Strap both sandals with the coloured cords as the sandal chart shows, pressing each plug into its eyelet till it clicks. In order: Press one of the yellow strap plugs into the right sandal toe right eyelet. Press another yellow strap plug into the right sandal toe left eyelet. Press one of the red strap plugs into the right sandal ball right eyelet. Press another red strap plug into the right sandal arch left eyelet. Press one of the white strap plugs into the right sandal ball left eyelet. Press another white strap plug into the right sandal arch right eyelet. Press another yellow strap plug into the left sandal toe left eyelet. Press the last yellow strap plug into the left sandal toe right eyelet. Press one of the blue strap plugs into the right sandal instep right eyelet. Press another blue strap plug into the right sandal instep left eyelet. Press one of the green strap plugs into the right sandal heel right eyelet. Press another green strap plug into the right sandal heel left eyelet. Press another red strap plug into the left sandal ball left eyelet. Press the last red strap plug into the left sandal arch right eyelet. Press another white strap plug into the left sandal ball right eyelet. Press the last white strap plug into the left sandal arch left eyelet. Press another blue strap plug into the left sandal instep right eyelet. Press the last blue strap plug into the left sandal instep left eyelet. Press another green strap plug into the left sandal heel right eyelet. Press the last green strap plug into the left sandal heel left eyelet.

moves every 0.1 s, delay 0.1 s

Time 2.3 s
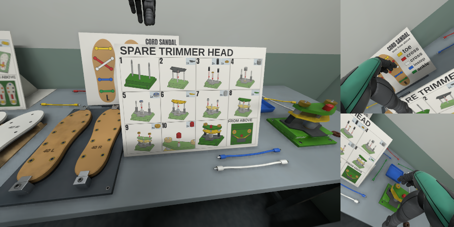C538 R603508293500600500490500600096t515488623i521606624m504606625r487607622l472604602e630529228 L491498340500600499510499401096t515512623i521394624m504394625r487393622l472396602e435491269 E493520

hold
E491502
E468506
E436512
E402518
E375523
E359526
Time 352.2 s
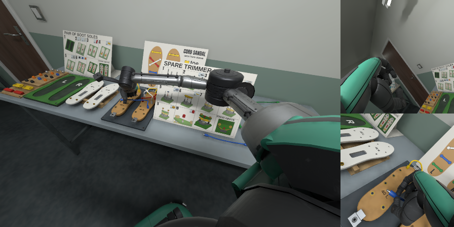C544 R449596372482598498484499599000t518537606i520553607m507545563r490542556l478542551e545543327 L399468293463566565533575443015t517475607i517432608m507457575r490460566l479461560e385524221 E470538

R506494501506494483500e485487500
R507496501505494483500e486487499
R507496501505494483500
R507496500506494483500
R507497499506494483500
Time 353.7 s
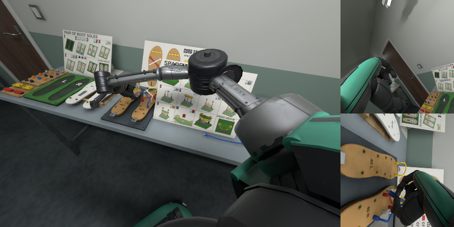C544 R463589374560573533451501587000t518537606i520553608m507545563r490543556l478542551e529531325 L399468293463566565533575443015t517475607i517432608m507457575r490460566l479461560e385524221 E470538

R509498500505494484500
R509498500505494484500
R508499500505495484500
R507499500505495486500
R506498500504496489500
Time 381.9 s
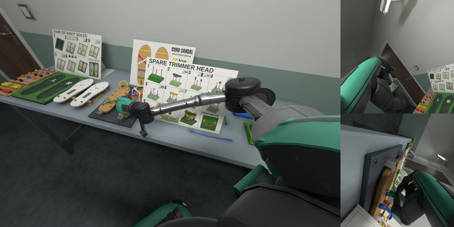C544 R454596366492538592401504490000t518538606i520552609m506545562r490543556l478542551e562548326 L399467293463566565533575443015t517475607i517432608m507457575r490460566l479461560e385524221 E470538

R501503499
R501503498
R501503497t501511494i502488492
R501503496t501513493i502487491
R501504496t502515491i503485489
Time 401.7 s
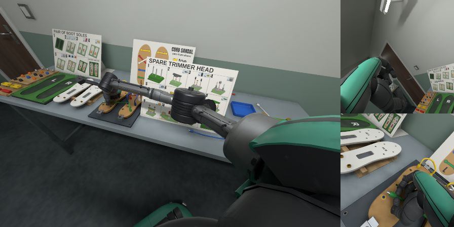C544 R423604376471596496484500599000t518536606i520554608m507544565r490542558l479541553e519555317 L399467293463566565533575443015t517475607i517432608m507457575r490460566l479461560e385524221 E470538

R501500500t500496500i499507499m500500506r500499504l500499503
Rt500493500i499510500m500500505r500499508l501498506
R500500500t500492501i498510501m499500506r500499506
Rt500496500i499505500r500499505l500499504
Rm500500504r500500502
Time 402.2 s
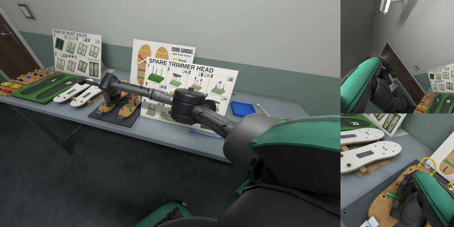C544 R423605376471596496484499599010t518530607i518564608m506544572r490540565l479539558e519555317 L399467293463566565533575443015t517475607i517432608m507457575r490460566l479461560e385524221 E470538

Rl500500501
R501498500
R503496501
R503495501
R502497500
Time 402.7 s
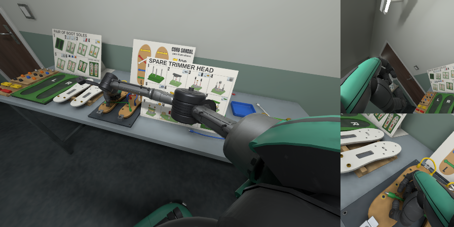C544 R423604376471596496484499599010t518529606i518565607m506544574r490540566l479539559e519555318 L399467293463566565533575443015t517475607i517432608m507457575r490460566l479461560e385524221 E470538

hold
hold
hold
R499500499500500498500t500501500
R497500498500500495500t500504499i500497499m500500499r500500499l500500499
R496499498501500494500t500501500i500499500m499500500l501500500
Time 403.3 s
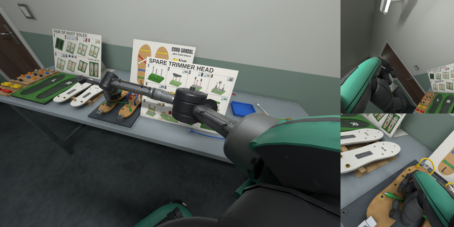C544 R424604376472596496484500599010t518529606i518565607m506544574r490540566l479539559e519554318 L399467293463566565533575443015t517475607i517432608m507457575r490460566l479461560e385524221 E470538

R496499498501501494500t500503499i500497499m500500499l500500499
R498502498t500499501i500500501m500500501r500500501l500500501
R499503499t500501500i500498500m500500499r499500500l499500500
R501504500t500503499i500496499m500500497r500500497l500501498
R501503500t500499500i500500501m500500501r499500500l501500500
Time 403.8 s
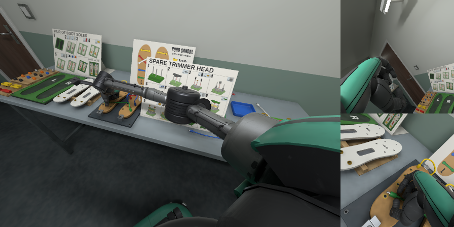C544 R422605375480598497485500599007t518532606i518563607m506543574r490540566l479539559e514553316 L399467293463566565533575443015t517475607i517432608m507457575r490460566l479461560e385524221 E470538

R500502500i500501501m500500502r500500501l501500501
R500501500m500500502
hold
Rt500502501i500497500
Rt500505500i500495500
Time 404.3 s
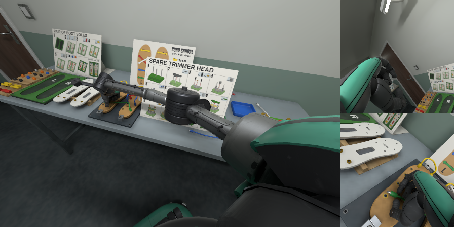C544 R422605375479598497484500599007t518531606i518563608m506543574r490540566l479539560e514553315 L399467293463566565533575443015t517475607i517432608m507457575r490460566l479461560e385524221 E470538

hold
Ri501495500
Ri501495500
Rt500501500i501495500
Rt500502500i501495499
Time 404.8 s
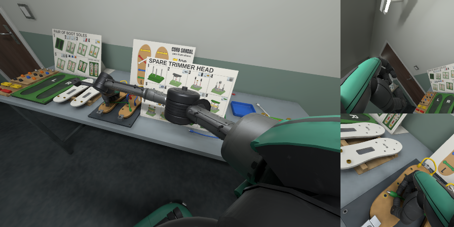C544 R422605375479598497485500599000t518536606i519557608m506543574r490540566l479539560e514553315 L399467293463566565533575443015t517475607i517432608m507457575r490460566l479461560e385524221 E470538

Rt500501500i500500499
Rt501505497i501493496m500500499r500500499l500500499
Rt501511493i502487492m500500497r500500497l500500497
R500499500t501507496i502490495
R500497500t500507496m500500497r500500497
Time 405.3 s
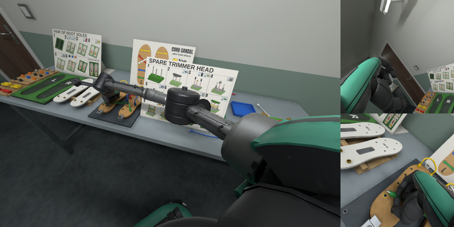C544 R422606375479598497485500599000t518537606i519553607m506543573r490540565l479539559e514553315 L399467293463566565533575443015t517475607i517432608m507457575r490460566l479461560e385524221 E470538

R500494499m500500497r500500497l501501498
R501491497t500508496m500500497l501501498
R501490495m500500497r500500497l501501498
R501493496m500500497r500500497l500500498
Rm500500497l500500498
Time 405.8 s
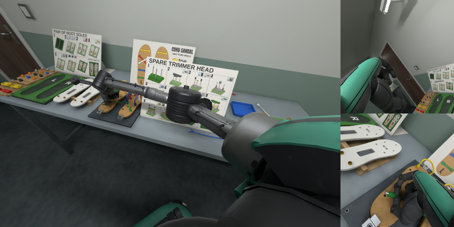C544 R423603374479598497485500599000t519537606i524552608m506543568r490540561l479540555e515553316 L399467293463566565533575443015t517475607i517432608m507457575r490460566l479461560e385524221 E470538

Rm500500497r500501497l500500498
Rm500500497l500501498
R500497500m500501498
R501487499501499498500r500501499l500501499
R503477499503498495500
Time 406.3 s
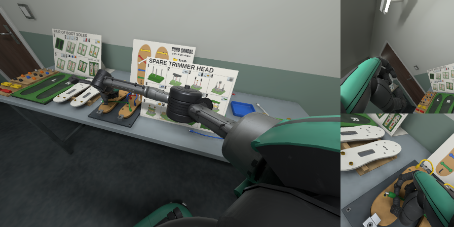C544 R423602374479598497485500599000t519537606i524552608m506544564r490541557l478541552e516552316 L399467293463566565533575443015t517475607i517432608m507457575r490460566l479461560e385524221 E470538

R505477498506496491500e500485504
R508485497508494487500m500501499r499501499l500500499
R509492496509493485500
R509495497509493485500
R509496496509493485500
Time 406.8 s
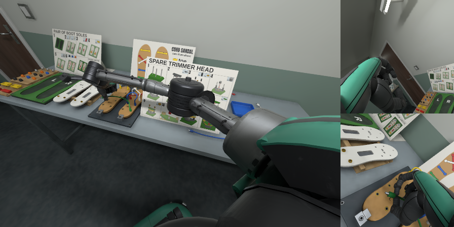C544 R426593373496600507476493597000t519537606i524552608m506545563r490542556l478542551e516547318 L399467293463566565533575443015t517475607i517432608m507457575r490460566l479461560e385524221 E470538

R510495496509494485500
R510496496509494485500
R509497497509493485500
R509497496509493485500
R510496496509494485500
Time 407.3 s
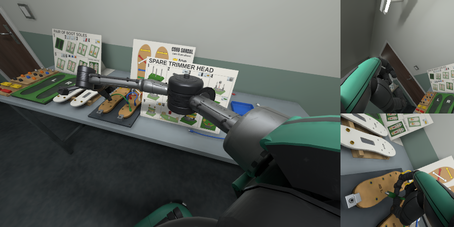C544 R432591372521595524462486591000t519537606i524552608m506545562r489542556l478542551e515545318 L399467293463566565533575443015t517475607i517432608m507457575r490460566l479461560e385524221 E470538

R510497496509494485500
R510497496509493485500e500493501
R510497496509493484500
R510497497509494485500t500509495i497492495r500501500
R510499496509494485500t500508496
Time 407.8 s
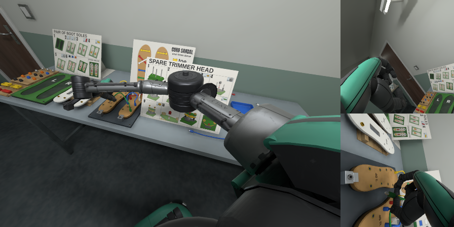C544 R438589371541581542447484583000t519537606i524552608m506545562r489542556l478542551e516543319 L399468293463566565533575443015t517475607i517432608m507457575r490460566l479461560e385524221 E470538

R510498497509493485500
R510498496509493485500
R511497496509494485500
R510497497509494486500
R509498497508495487500
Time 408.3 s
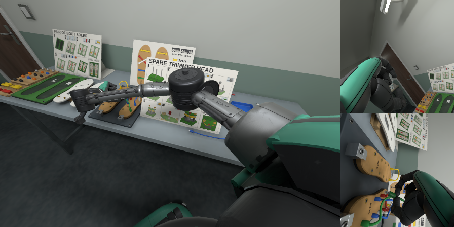C544 R443588370554559559434487574000t518537606i522552608m506545562r490543556l478542551e517541319 L399468293463566565533575443015t517475607i517432608m507457575r490460566l479461560e385524221 E470538

R508499498506496490500e502494502
R506499498504497492500
R503499499502498496500
hold
R500499500500500500500
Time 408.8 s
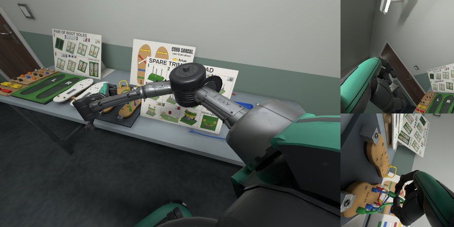C545 R447586369558544569427491568000t518537606i522552608m506545562r490543556l478542551e518539320 L399467293463566565533575443015t517475607i517432608m507457575r490460566l479461560e385524221 E470538

hold
R500501500
R500506500
R501512500499499499500
R501518501499499498500
R501520502499499498500
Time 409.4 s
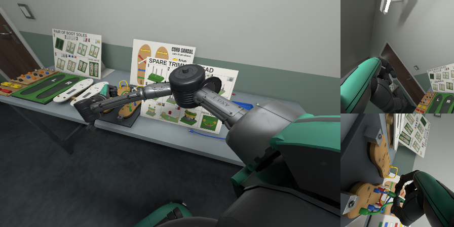C544 R447589369558544569427492567000t518537606i522552608m506545562r490543556l478542551e518540320 L399467293463566565533575443015t517475607i517432608m507457575r490460566l479461560e385524221 E470538

R501519501498498498500
R501514501
R501509501
R500506500
R500503499
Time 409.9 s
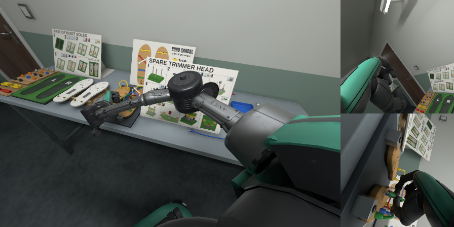C544 R447597370558544569425496566000t518537606i522552608m506545562r490543556l478542551e517545319 L399467293463566565533575443015t517475607i517432608m507457575r490460566l479461560e385524221 E470538

R499502497
R499502497
R499502497t500510495i499490494
R498502496t501512494i500488493
R496502494t501514492i500487491
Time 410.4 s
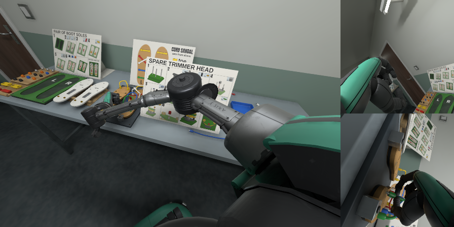C544 R447598369558544569425495566000t518537606i521553608m506545562r490543556l478542551e517545319 L399467293463566565533575443015t517475607i517432608m507457575r490460566l479461560e385524221 E470538

R495502494t502516490i503485489
R495502494t503518489i504483488
Rt503519488i504483487
hold
hold
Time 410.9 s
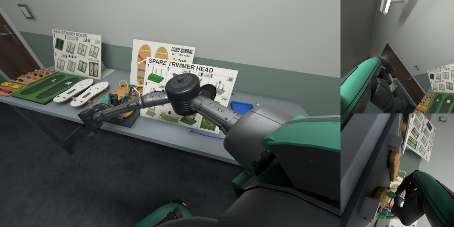C544 R446598367558543569425495566000t517537606i519552608m506545562r490543556l478542551e515546318 L399467293463566565533575443015t517475607i517432608m507457575r490460566l479461560e384524222 E470538

R498505499
R498507499
R498509498
R498510497
R498511498
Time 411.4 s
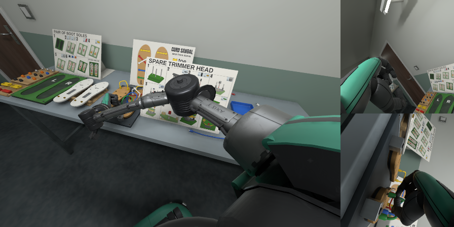C544 R446599367558543569425495566000t517537606i519552608m506545562r490543556l478542551e515546318 L399467293463566565533575443015t517475607i517432608m507457575r490460566l479461560e384524222 E470538

R498510499
R498508498
hold
hold
R498503499
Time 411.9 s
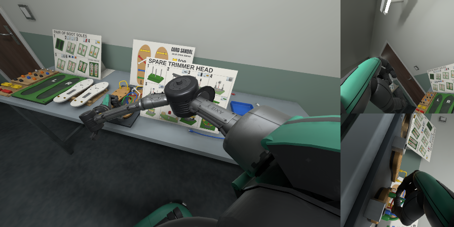C544 R446600367558543569425495566000t517537606i519552608m506545562r490543556l478542551e515547318 L399467293463566565532575443015t517475607i517432608m507457575r490460566l479461560e384524222 E470538

R499500499e500495501
R499499499t502514492i502489492m500500502r500499502l500499501
Rt501503497i500500497m500498507r500499503l501499503
Rt501496501i499509500m500499507r500498508l501498507
Rt500494501i498510500m500498508r500498507l501499505
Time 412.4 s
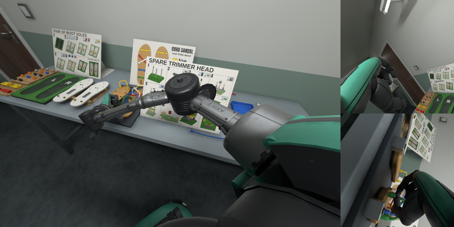C545 R446599367558544569425496566000t517537606i520553608m506545565r490542558l478541552e515545318 L399467293463566565533575443015t517475607i517432608m507457575r490460566l479461560e385524221 E470538

Rt501494502i499510501m500500505
Rt500496500i499504500m500500505r500499503l500500502
Rt500500499i500501500m500500502
R500499500t500498499i500502500m500500501l500500502
R498497498t500495500i500505500
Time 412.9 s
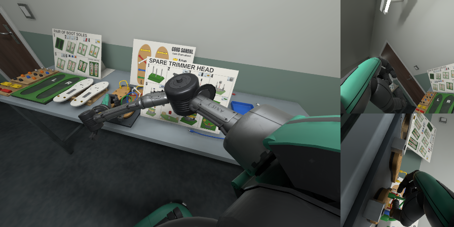C545 R446599367558544569425496566007t518531607i518563608m506543574r490540566l478539558e515546318 L399467293463566565533575443015t517475607i517432608m507457575r490460566l479461560e385524221 E470538

R496495496
R495490494i499503500
R495484493
R497476496500501501500
R502470501499502502500
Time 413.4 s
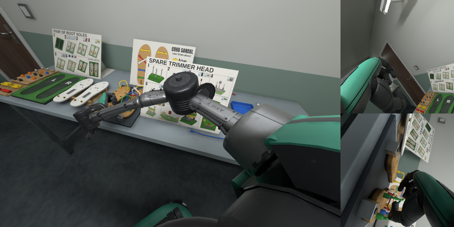C545 R444595365558544569425495566015t518526607i517568608m506543574r490540566l478540559e514544318 L399467293463566565533575443015t517475607i517432608m507457575r490460566l479461560e385524221 E470538

R508460507498504506500
R514454512498506509500e518476511
R518450515497509512500e521475511
R520451516496510514500e522478510
R521453517496510514500e521481508
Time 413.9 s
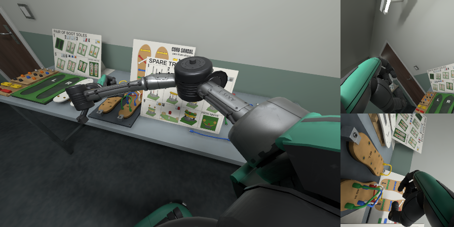C544 R449575368557553563432489572015t518526607i517568608m506543574r490540566l478540559e521534322 L399467293463566565533575443015t517475607i517432608m507457575r490460566l479461560e385524221 E470538

R520452518496510514500
R521452518496510514500
R522453517496510514500
R521452517497510514500
R521453518497510514500
